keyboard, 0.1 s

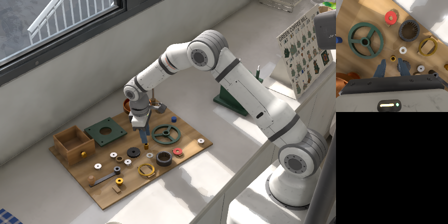R -64 1165 1267, 14 99 -2, -18 0 -98, 34. Base. Camera 1233, 1 64 77, 100 -2 0

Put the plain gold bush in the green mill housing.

> f4
